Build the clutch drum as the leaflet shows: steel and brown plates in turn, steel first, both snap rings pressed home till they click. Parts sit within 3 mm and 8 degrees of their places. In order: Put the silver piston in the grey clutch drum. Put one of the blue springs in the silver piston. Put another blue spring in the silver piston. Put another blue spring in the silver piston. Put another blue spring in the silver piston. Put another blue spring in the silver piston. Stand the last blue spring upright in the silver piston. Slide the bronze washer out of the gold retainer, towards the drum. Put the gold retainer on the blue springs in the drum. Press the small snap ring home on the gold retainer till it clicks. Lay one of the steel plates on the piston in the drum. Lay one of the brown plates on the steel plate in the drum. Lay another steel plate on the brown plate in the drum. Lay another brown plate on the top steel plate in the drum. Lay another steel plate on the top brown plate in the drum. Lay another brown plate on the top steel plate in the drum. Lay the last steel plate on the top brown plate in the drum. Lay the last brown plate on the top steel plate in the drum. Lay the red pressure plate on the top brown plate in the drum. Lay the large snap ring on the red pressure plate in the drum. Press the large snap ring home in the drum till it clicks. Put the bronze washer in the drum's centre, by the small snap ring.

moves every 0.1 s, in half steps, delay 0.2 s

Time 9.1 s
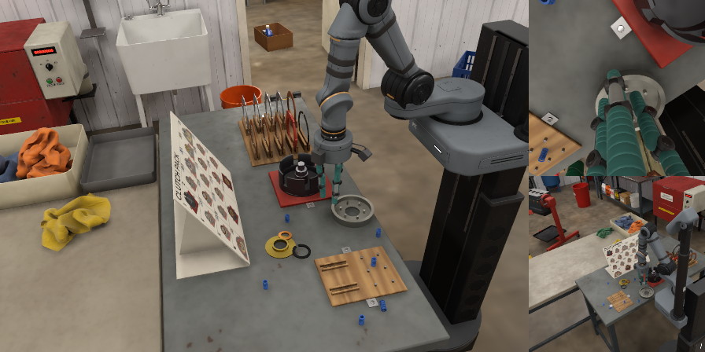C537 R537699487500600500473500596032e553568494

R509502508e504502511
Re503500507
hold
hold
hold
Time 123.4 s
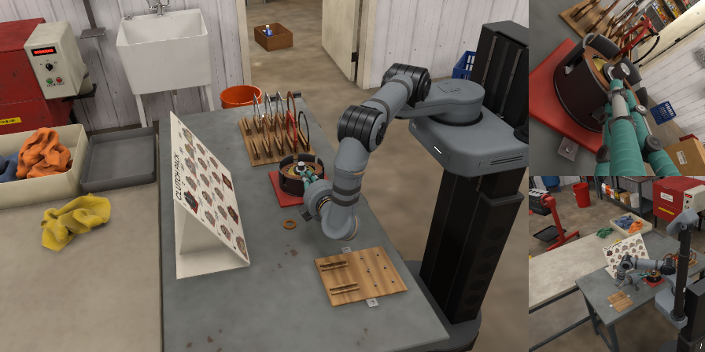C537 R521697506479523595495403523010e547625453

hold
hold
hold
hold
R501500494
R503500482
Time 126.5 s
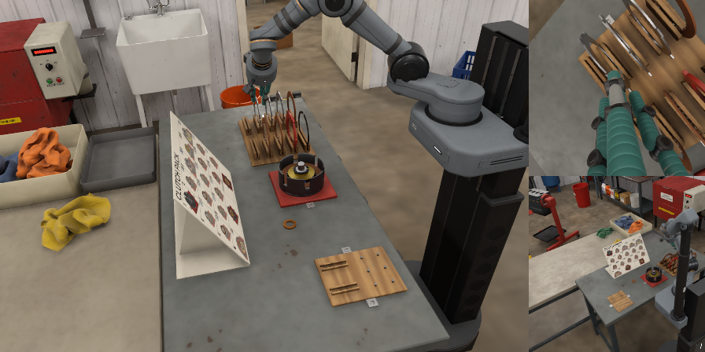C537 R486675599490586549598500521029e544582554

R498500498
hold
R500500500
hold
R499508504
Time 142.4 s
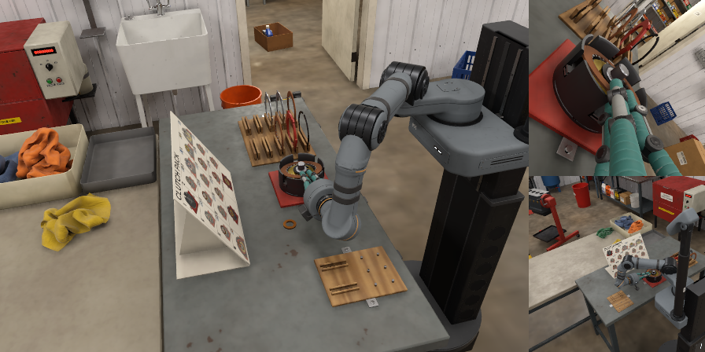C537 R521697506479523595495403523012e548625455

hold
R501500494
R503500482
R506498471
R507498463
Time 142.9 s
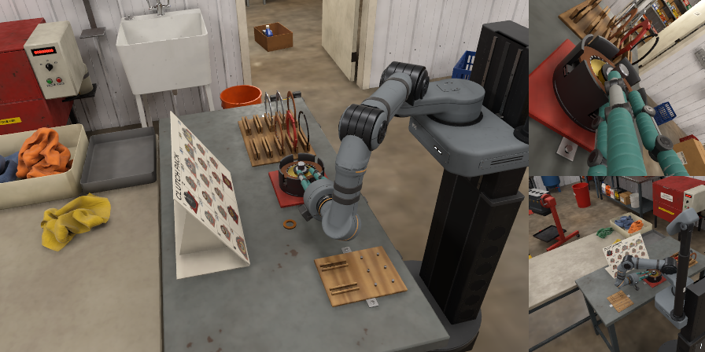C537 R521697505479523595495403523029e549625453

R506478469497500504500
R503442484495502507500
R495420517487506516500
R485422558479510525500
R479436592474512532500
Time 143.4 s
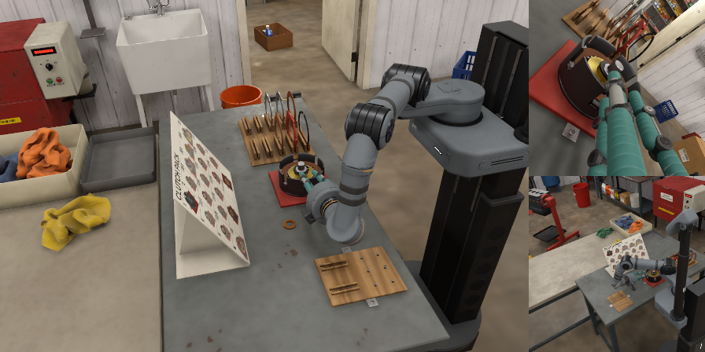C537 R522691498478524595498403525029e551620451

R474452607469516535500
R473466613466520538500
R473474613466524540500
R473480613464528540500
R470484614462530542500
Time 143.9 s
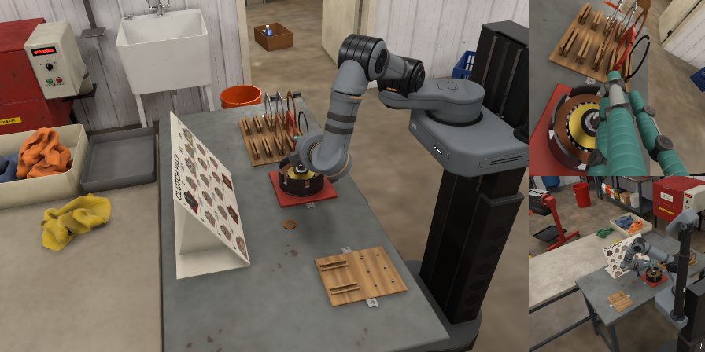C537 R516675522480544588530417548028e550592480

R470488614462534540500
R472490615462536538500
R473492613463538536500
R473494613465538532500e526482621
R470496614468538529500
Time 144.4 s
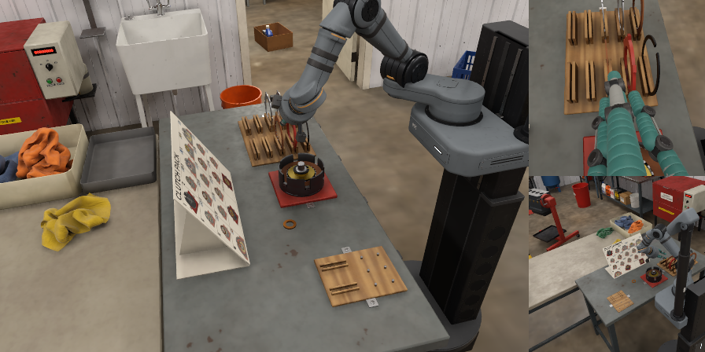C537 R508670553484566573571456555028e553577518

R470500616469536525500
R469504612472534521500
R469510610476530520500
R474518597483522515500
R482530576490514508500
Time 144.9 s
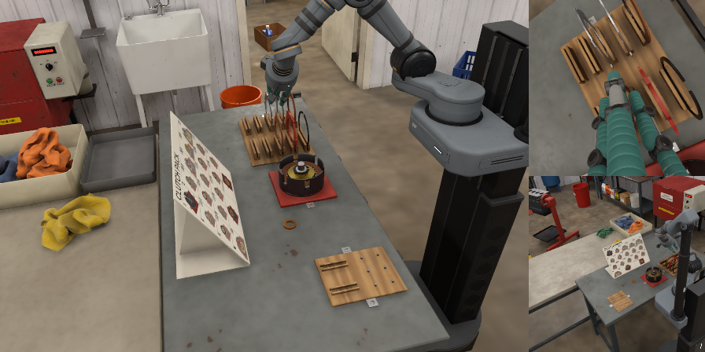C537 R500670585489583555594491532029e556574548

R488528544
R493516517
R498504502
hold
R500502498500500500500
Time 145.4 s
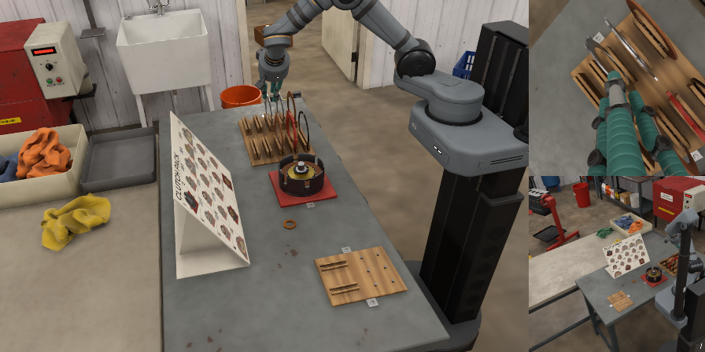C537 R496675603489586549598501521028e553579559

hold
hold
hold
R500516508
R499530518
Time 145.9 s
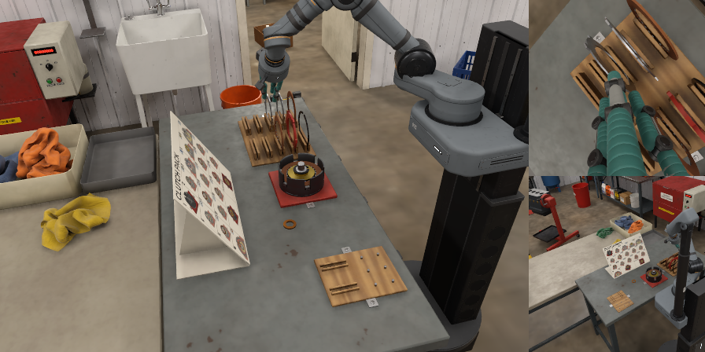C537 R496675603489586549598501521028e553579559

R498536524
R496534522
R497528516
R498520510
hold
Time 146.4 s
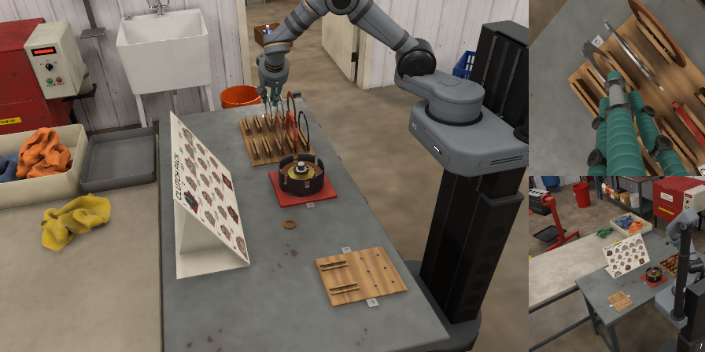C537 R495683607489586549598500521029e550584562

R500502502
hold
R500500500500500500472
hold
hold
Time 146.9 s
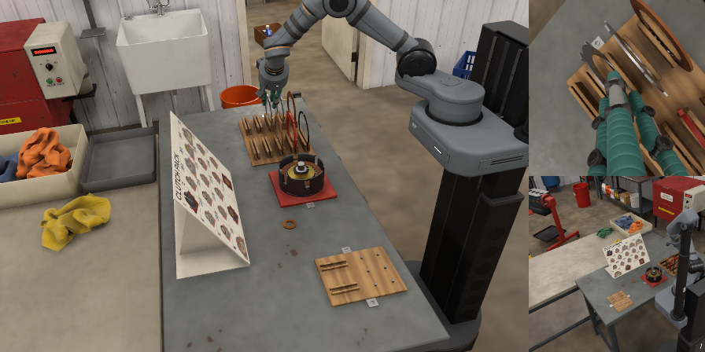C537 R495685608489586549598501521029e549585563

hold
hold
hold
hold
hold
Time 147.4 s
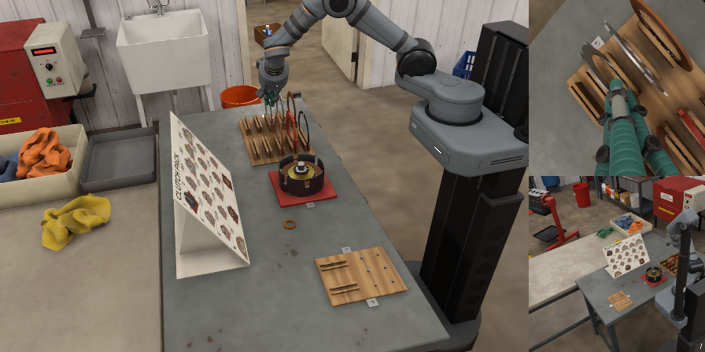C537 R495685608489586549598501521008e549585563

hold
hold
hold
hold
R500488500
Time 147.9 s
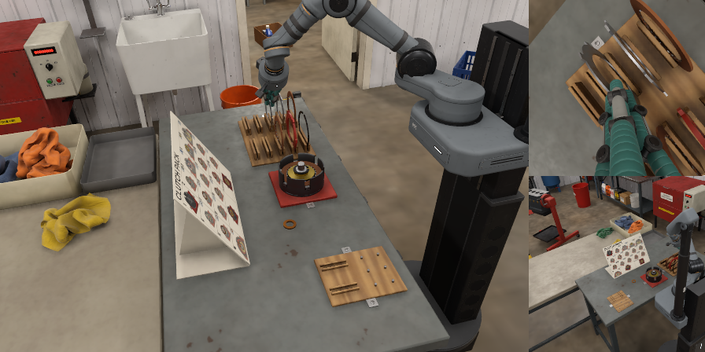C537 R495685608489586549598500521007e549585563

R500472500
R500452500
R500430498
R501402496505494497500
R502382490512484492500
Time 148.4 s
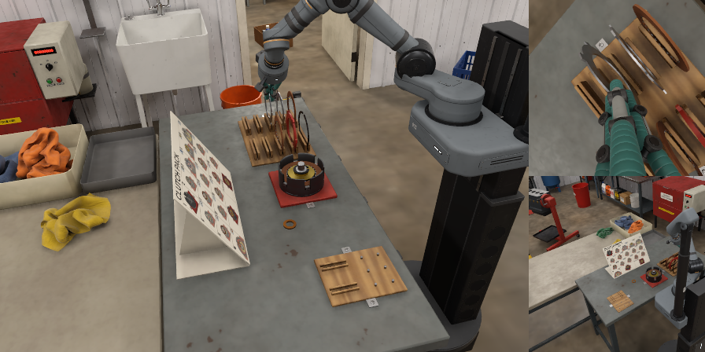C537 R495678609489587549598501521007e551582563

R509382463519476487500
R517396434526470482500
R524430403530466479500
R528464383531466475500
R530492375534464470500e503494419
